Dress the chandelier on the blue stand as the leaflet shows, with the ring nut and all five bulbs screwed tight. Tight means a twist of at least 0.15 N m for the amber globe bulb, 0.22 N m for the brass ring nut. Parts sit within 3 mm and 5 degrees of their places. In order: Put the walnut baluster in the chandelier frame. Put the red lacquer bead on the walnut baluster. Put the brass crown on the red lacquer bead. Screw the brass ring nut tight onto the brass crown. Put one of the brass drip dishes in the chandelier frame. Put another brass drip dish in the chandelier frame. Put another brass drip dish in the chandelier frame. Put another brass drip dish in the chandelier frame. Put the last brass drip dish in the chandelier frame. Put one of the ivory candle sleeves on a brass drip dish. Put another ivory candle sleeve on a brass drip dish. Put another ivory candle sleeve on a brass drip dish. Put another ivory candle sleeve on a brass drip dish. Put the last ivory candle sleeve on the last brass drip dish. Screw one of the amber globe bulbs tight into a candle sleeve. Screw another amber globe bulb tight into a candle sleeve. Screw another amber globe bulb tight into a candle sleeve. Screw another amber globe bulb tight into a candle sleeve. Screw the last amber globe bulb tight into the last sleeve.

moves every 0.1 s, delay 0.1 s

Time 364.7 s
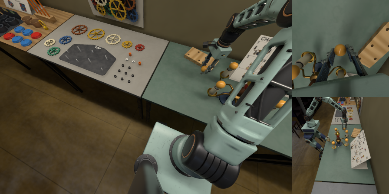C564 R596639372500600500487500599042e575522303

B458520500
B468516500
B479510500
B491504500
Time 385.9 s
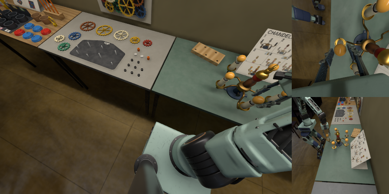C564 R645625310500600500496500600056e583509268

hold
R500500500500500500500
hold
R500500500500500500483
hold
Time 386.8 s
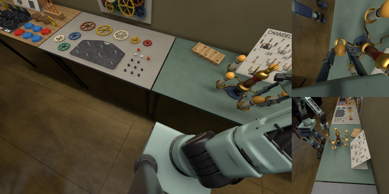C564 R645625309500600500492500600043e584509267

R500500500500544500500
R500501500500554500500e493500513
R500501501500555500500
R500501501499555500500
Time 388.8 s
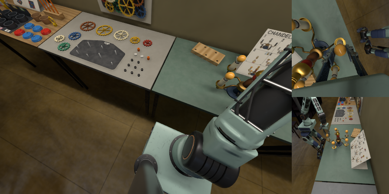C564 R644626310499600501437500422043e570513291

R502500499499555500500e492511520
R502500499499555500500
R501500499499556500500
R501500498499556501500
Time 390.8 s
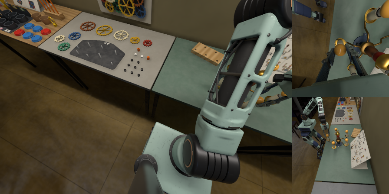C564 R645626309500600500492500600042e561529313

hold
hold
hold
hold
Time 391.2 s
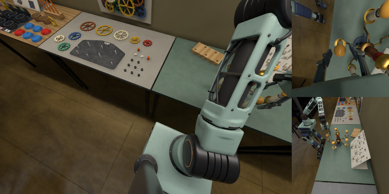C564 R644626310500600500492500600070e562529313

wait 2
R500500499500478499487
R501500499500456499500
R501500499500449500500
R501500499500452500500
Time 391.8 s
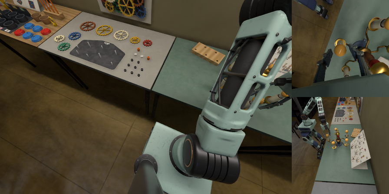C564 R645626309500600500461500592062e562526310

R500500500500470500500
R500500500500490500500
R500500501
hold
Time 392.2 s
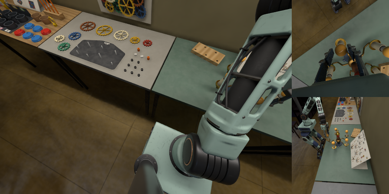C564 R645626309500600500424500565057e564522305

R500500500500501500482
R500500500
R500500500500500500500
hold
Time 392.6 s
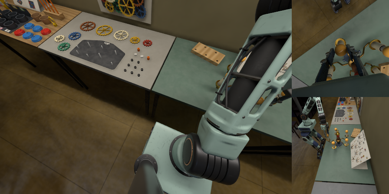C564 R645626309500600500424500565044e564523305

R501500499500504500500
R501500499500522500500
R501500499500541500494
R502500499499551500500
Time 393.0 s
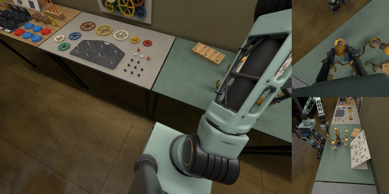C564 R645626309499600500433499574044e564523307

R501500499499551500500e494518519
R501500499499533499500
R501500499499514499500
hold
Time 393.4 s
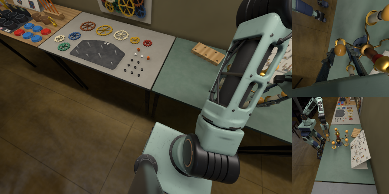C564 R645627309500600500489500599043e562529312

hold
hold
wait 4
R500500499500502500528
hold
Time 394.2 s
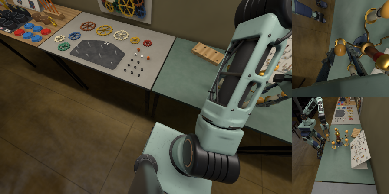C564 R645627309500600500491500600043e562529313

R500500500
hold
hold
hold
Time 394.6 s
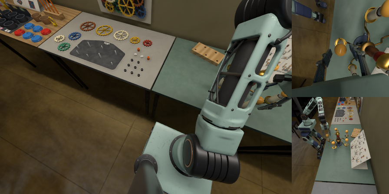C564 R645627309500600500493500600071e562530313

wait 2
R500492500500497500500
R500483500500493500500
R500472500500489500500
R500463501500486500500
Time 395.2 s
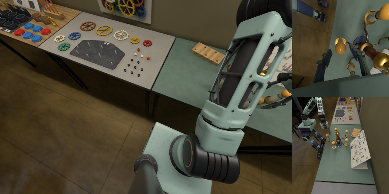C564 R645622309500600500486500599071e561528312

R500458501500484500500
R500457500500483500500
R500461500500485501500
R500467500500487501500
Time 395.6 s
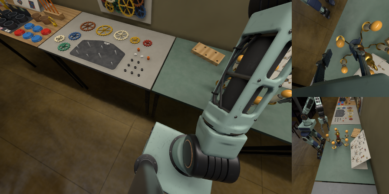C564 R645603309500600500462500593071e559520305

R499477499500491500500
R498485499500494500500
R499494500
R500499500
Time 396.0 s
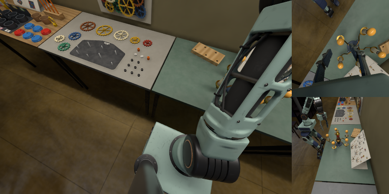C564 R644594309500600500451500587071e558516300

hold
hold
hold
hold
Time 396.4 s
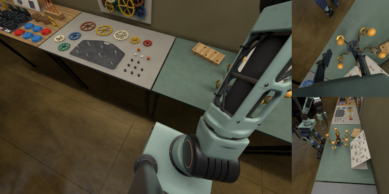C564 R644594309500600500451500587071e558516300

hold
hold
hold
hold
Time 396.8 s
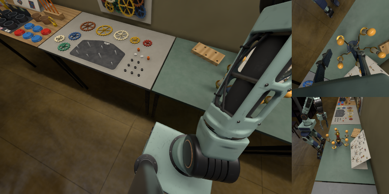C564 R644594309500600500451500587071e558516300

done
